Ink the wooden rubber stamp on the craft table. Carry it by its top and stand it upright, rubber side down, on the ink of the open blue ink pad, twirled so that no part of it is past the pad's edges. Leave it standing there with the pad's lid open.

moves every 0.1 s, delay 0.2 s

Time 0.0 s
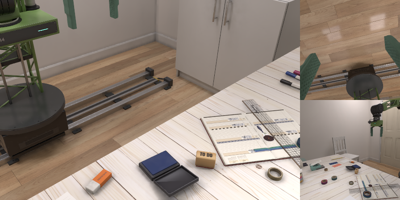C533 R469560422500600500425500434104e399472511

hold
B500496500
B500486500
B500472500
B500460500
B500450500
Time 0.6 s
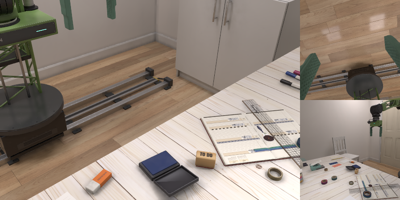C533 R465560419500600500425500433104e395472507

B500445500
B500443500
B500445499
B500450499
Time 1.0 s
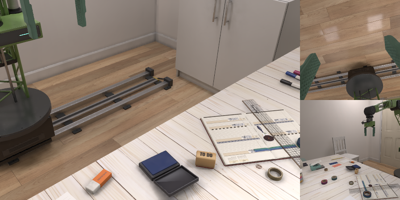C533 R447560403500600500425500434104e378472492

B500459500
B500471500
B500485500
hold
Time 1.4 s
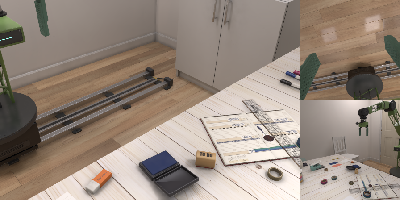C533 R433560390500600500425500434104e364472479

hold
hold
hold
hold
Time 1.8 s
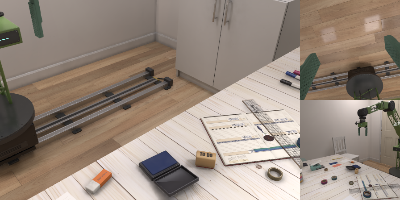C533 R433560390500600500425500434104e363472479

hold
R510505499499499499460
R522510497498497498460
R535517495497495497460
R542520494495494495500
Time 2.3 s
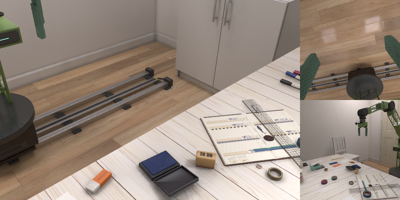C533 R439563389502600498427500431104e366474478

R547523494494492494500
R548523493493491493500
R549525492493490492460
R549525493493489491470
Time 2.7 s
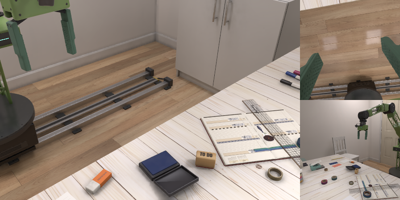C533 R457572386510599491435500424080e376483476

R549525493494489490500
R549525493494489490500
R549526493494488489500
R549527493494488489500
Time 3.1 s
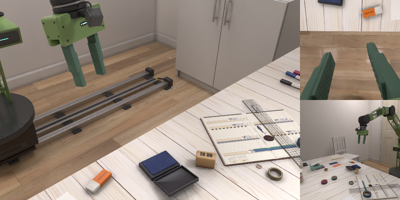C533 R478583383524596485448500415050e385493473

R547527492495489489500
R547527493495490489500
R547527493496490489500
R546529493497490490500
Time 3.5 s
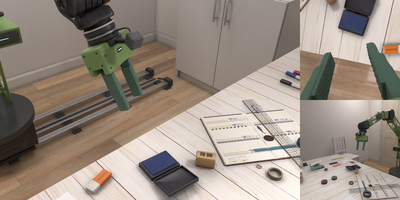C533 R498594380541590484463500407050e394506469

R544531493497491491500
R541530493497493492500
R535528494498495494500
R528525494499496495500
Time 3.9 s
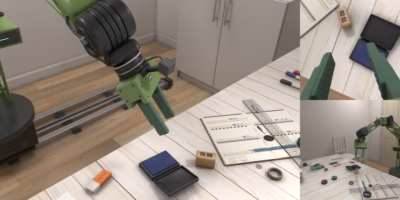C533 R517607377554583486475500403050e403525464

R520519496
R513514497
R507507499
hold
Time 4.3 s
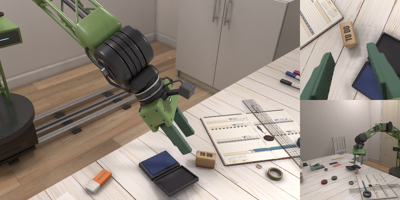C533 R527616375557581488479500402050e408540461

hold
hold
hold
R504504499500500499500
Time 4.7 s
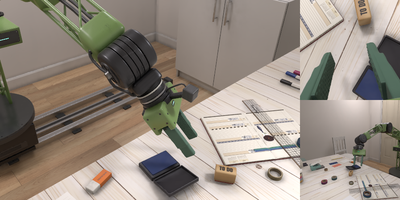C533 R527617375558581488479500402050e409541461

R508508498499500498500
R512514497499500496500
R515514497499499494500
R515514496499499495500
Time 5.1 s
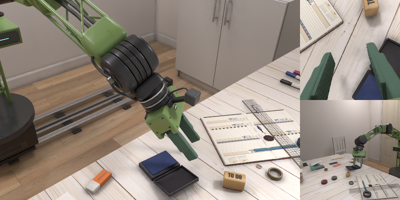C533 R530620375560579487479500402050e410545460

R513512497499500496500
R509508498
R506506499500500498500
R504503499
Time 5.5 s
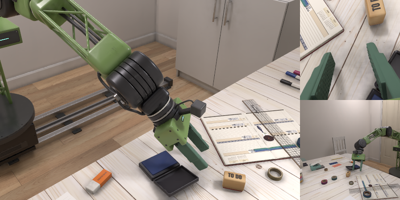C533 R536625373565575486479500402050e412553459

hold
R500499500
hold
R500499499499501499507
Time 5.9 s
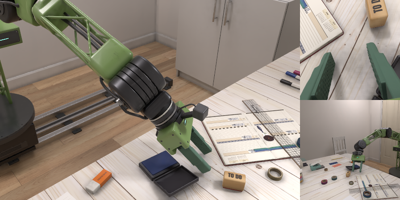C533 R537626373565574487480500402050e412555459

R501495493499503498500
R502491487499506497500
R503490481499510495500
R505489480498513494500
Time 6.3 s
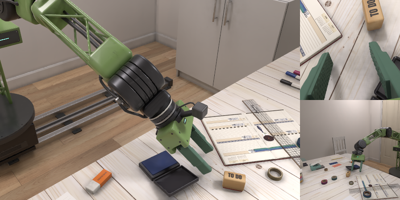C533 R537624370567572482475500403057e412555458

R509492479497515493500
R514499480497515493500
R518506483497511495500
R519511486498506497500
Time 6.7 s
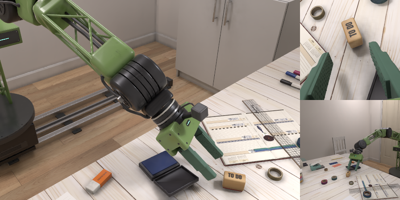C533 R542621360568564465454500411057e414558459

R514511490499503498500
R507508495
R503501499
hold
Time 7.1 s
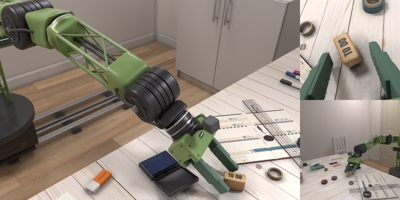C533 R546624357568563461450500413057e418577458

hold
hold
R500501500500500500460
R500500500500500500460
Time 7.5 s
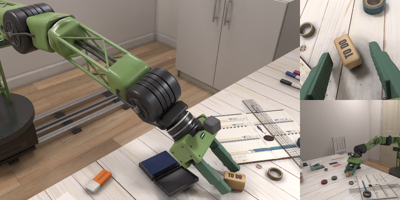C533 R547624357568562461450500413057e418578458

R500500500500500500460
R500500500500500500466
hold
hold
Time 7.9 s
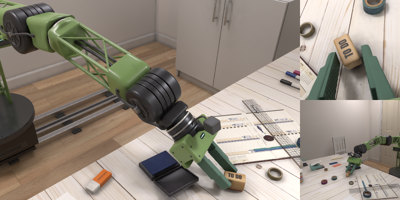C533 R547624357568562461450500413024e418578458

hold
hold
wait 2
R499492500500498500500
R497483501500495501500
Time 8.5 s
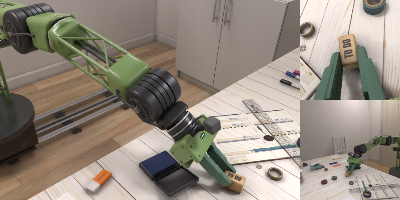C533 R547624357568562461450500413023e418578458

R490480504500490501500
R484484506500486500500
R478487507501484500500
R478495509501483500500
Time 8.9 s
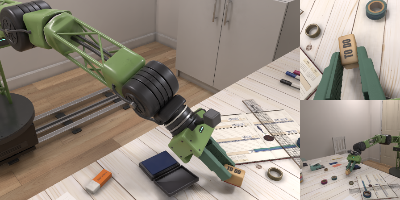C533 R544618358571563468460499408023e414567456

R479498509500483500500
R479497508500483500500
R480499508501482501500
R479499508501482500500
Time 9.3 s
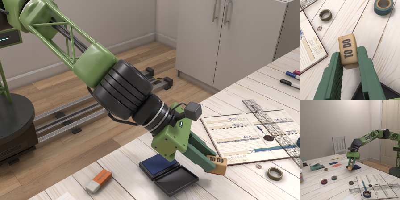C533 R535615362577563486483499401023e406557452

R480500508500483500500
R479500508500483500500
R479502508501483501500
R479502508501483500500
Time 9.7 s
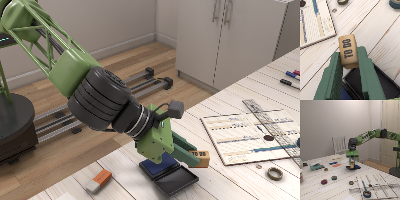C533 R526615365578563506508499400023e401559446

R478501509500483500500
R476501509500483500500
R478503509500485501500
R481504508501488501500
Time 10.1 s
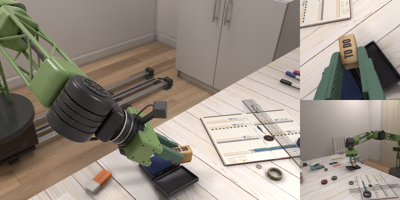C533 R517615369574563525533499406023e397565441

R485505506501492500500
R489509504500495500500
hold
R499501501
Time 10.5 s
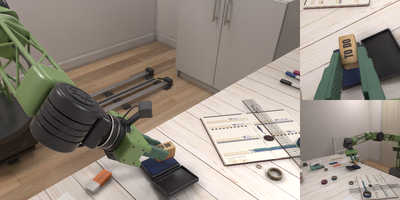C533 R510617372569563536547500412023e395566439

hold
hold
R500500500
R500502500
R499504500501500499500
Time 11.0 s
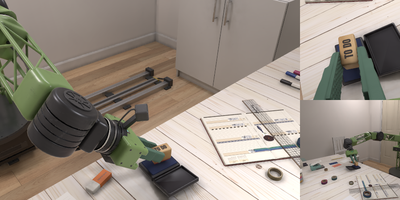C533 R509618372568563537548499412023e395566439

R499505500
R499505499
R500505500
R500505500
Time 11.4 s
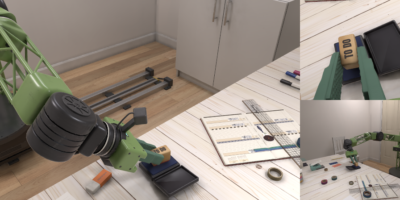C533 R508620372569562537548500412023e394567439

R500503500
hold
hold
R500503500500499500521
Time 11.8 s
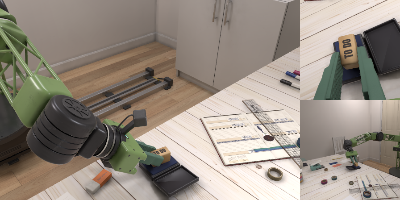C533 R508620372569562538548500412023e394567439

R500502500
R500501500500500501500
R499497500
R495494497
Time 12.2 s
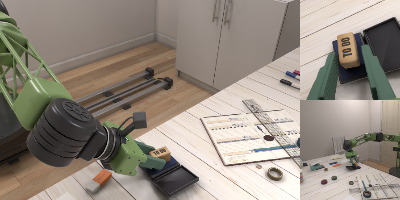C533 R508621372568562538549500413044e394569438

R490490494
R483481490
R478475488
R477471488
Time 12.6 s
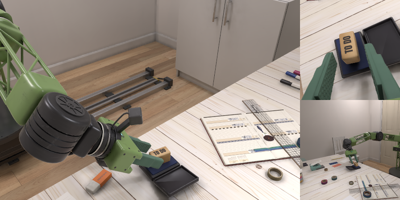C533 R504617370568562538548500413044e392565437

R481474489
R487481492
R490485495
R495492497
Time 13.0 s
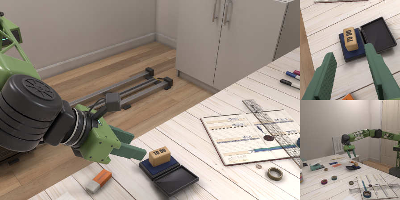C533 R496605365568562538548500412044e386557435

R498498499
hold
hold
hold
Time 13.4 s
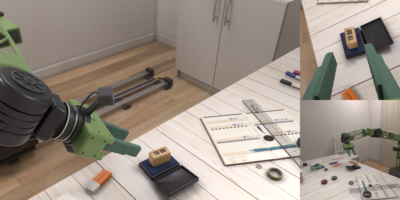C533 R495603365568562538548500413044e385556435

hold
hold
hold
hold
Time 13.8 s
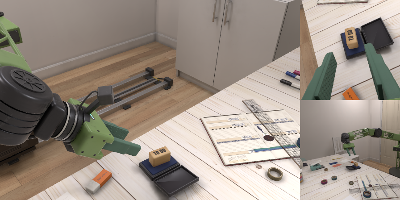C533 R495603364568562538548500413044e385556435

hold
hold
hold
hold
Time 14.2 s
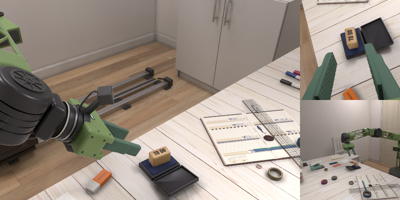C533 R495603364568562538548500413044e385556435

hold
hold
hold
hold
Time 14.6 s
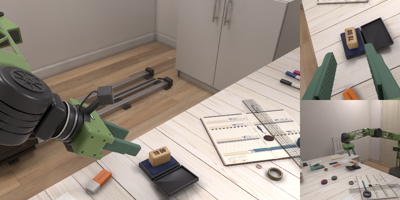C533 R495603364568562538548500413044e385556435

done
